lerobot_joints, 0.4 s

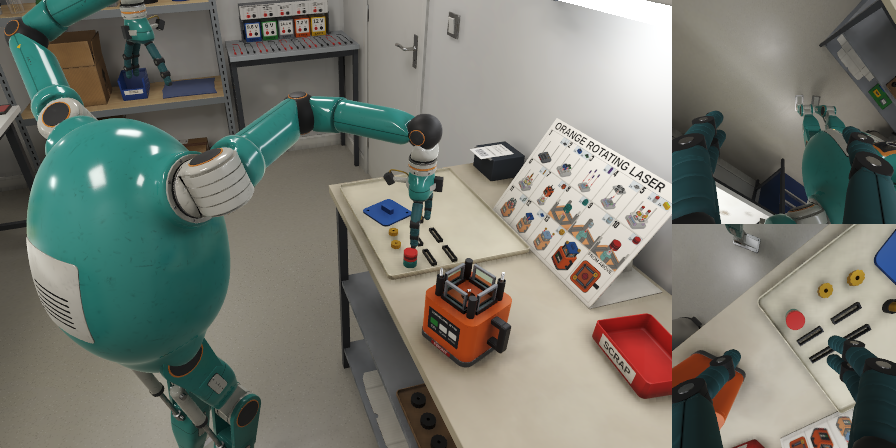R joints 104 4 106 106 89 91 73, 382 -469 135, 2 0 -100, 95 30 2, 97, tips 0 -58 146, 12 56 147, -12 57 147. L joints 129 94 -79 114 -51 111 -36, 300 300 391, 0 0 -100, 0 -100 0, 126, tips 0 75 145, 12 -74 147, -12 -74 147. Torso joints 484. Base. Camera -486 -869 772, 67 49 -55, 57 -82 -3
{"right_j1.pos": 104.3, "right_j2.pos": 4.3, "right_j3.pos": 106.2, "right_j4.pos": 106.0, "right_j5.pos": 88.9, "right_j6.pos": 91.2, "right_j7.pos": 73.0, "right_grip.pos": 77, "right_thumb_x.pos": 0.0, "right_thumb_y.pos": -57.7, "right_thumb_z.pos": 146.1, "right_index_x.pos": 11.5, "right_index_y.pos": 56.3, "right_index_z.pos": 147.4, "right_middle_x.pos": -11.5, "right_middle_y.pos": 56.5, "right_middle_z.pos": 147.2, "left_j1.pos": 129.0, "left_j2.pos": 94.0, "left_j3.pos": -79.0, "left_j4.pos": 113.6, "left_j5.pos": -51.0, "left_j6.pos": 110.7, "left_j7.pos": -36.2, "left_grip.pos": 100, "left_thumb_x.pos": 0.0, "left_thumb_y.pos": 75.1, "left_thumb_z.pos": 145.4, "left_index_x.pos": 11.5, "left_index_y.pos": -74.1, "left_index_z.pos": 146.5, "left_middle_x.pos": -11.5, "left_middle_y.pos": -74.1, "left_middle_z.pos": 146.5, "t1.pos": 483.6, "forward.pos": 0.0, "left.pos": 0.0, "turn_left.pos": 0.0}

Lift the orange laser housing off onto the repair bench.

{"right_j1.pos": 107.8, "right_j2.pos": 14.6, "right_j3.pos": 98.9, "right_j4.pos": 103.2, "right_j5.pos": 80.6, "right_j6.pos": 96.4, "right_j7.pos": 79.8, "right_grip.pos": 100, "right_thumb_x.pos": 0.0, "right_thumb_y.pos": -81.4, "right_thumb_z.pos": 142.6, "right_index_x.pos": 11.5, "right_index_y.pos": 78.8, "right_index_z.pos": 143.9, "right_middle_x.pos": -11.5, "right_middle_y.pos": 79.1, "right_middle_z.pos": 144.1, "left_j1.pos": 129.0, "left_j2.pos": 93.9, "left_j3.pos": -79.0, "left_j4.pos": 113.7, "left_j5.pos": -51.0, "left_j6.pos": 110.7, "left_j7.pos": -36.1, "left_grip.pos": 100, "left_thumb_x.pos": 0.0, "left_thumb_y.pos": 75.1, "left_thumb_z.pos": 145.4, "left_index_x.pos": 11.5, "left_index_y.pos": -74.1, "left_index_z.pos": 146.5, "left_middle_x.pos": -11.5, "left_middle_y.pos": -74.1, "left_middle_z.pos": 146.5, "t1.pos": 483.6, "forward.pos": -0.1, "left.pos": 0.0, "turn_left.pos": 0.0}
